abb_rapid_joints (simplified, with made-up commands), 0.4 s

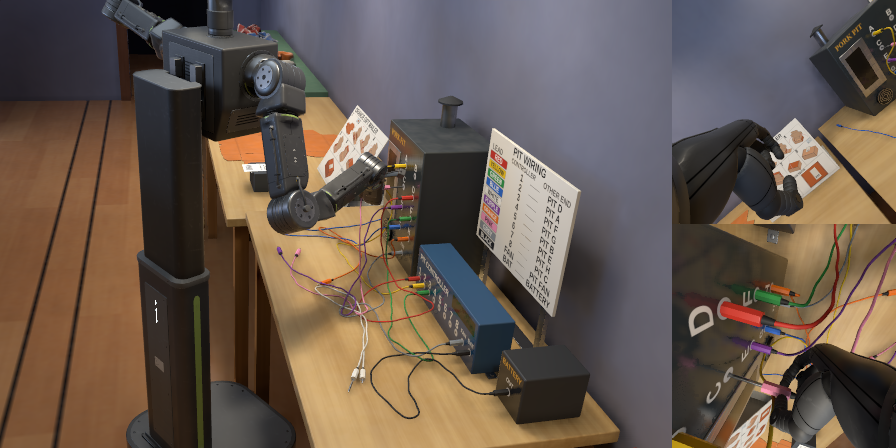R joints -22 28 7 124 52 -58 156, 429 -235 229, 84 53 -9, -12 2 -99, 2, tips 13 28 90, 16 47 92, 6 38 53, -8 36 47, -18 35 43. L joints 24 107 -53 135 21 -7 63, 400 299 353, 29 -17 -94, -82 47 -34, 13, tips 14 -22 90, 14 -58 92, 5 -37 62, -8 -34 55, -18 -33 50. Torso joints 931. Base. Camera -1005 -1518 994, 64 65 -42, 73 -68 5
T_ROB_R: MoveAbsJ [-21.9,28.0,7.2,124.1,51.7,-58.5,155.9], v10, fine, tool0;
T_ROB_R: g_MoveTo 2.4;
T_ROB_R: Set_thumb [13.4,27.8,90.4];
T_ROB_R: Set_index [16.5,47.5,92.2];
T_ROB_R: Set_middle [5.5,38.2,52.6];
T_ROB_R: Set_ring [-8.2,36.0,46.7];
T_ROB_R: Set_little [-18.4,35.3,42.7];
T_ROB_L: MoveAbsJ [24.4,106.6,-53.2,135.2,21.4,-6.5,63.1], v10, fine, tool0;
T_ROB_L: g_MoveTo 13.1;
T_ROB_L: Set_thumb [14.3,-21.5,90.5];
T_ROB_L: Set_index [14.3,-57.6,91.6];
T_ROB_L: Set_middle [5.4,-36.7,62.2];
T_ROB_L: Set_ring [-8.0,-34.0,55.1];
T_ROB_L: Set_little [-17.8,-32.9,50.3];
Set_torso [930.9];
Set_base [0.0,0.0,0.0];

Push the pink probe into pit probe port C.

T_ROB_R: MoveAbsJ [-20.1,26.6,7.1,123.0,49.0,-58.9,158.3], v30, fine, tool0;
T_ROB_R: g_MoveTo 0.2;
T_ROB_R: Set_thumb [15.9,36.3,86.9];
T_ROB_R: Set_index [17.5,39.2,87.5];
T_ROB_R: Set_middle [5.5,38.3,52.6];
T_ROB_R: Set_ring [-8.2,36.1,46.4];
T_ROB_R: Set_little [-18.3,35.3,42.8];
T_ROB_L: g_MoveTo 13.4;
T_ROB_L: Set_thumb [14.4,-21.4,90.5];
T_ROB_L: Set_index [14.3,-57.9,91.6];
T_ROB_L: Set_middle [5.4,-36.4,62.0];
T_ROB_L: Set_ring [-8.0,-33.9,54.8];
T_ROB_L: Set_little [-17.7,-33.0,50.3];
Set_base [0.1,-0.2,0.0];
